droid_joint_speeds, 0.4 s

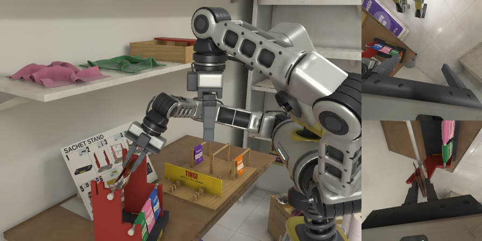R joints 98 18 -77 86 71 -87 -16, 553 -13 334, 49 13 -86, -87 16 -47, 20. L joints -14 146 51 84 -35 111 -141, 339 219 542, 0 0 -100, 0 100 0, 110. Torso joints 455. Base. Camera 374 902 774, 3 -95 -31, -100 -4 1

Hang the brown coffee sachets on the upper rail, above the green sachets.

[-0.12, 0.04, -0.03, -0.02, -0.08, 0.15, -0.08, 0.85, 0.00, 0.00, 0.00, 0.00, 0.00, 0.00, 0.00, 0.00, 0.000, 0.000, 0.000, 0.000]
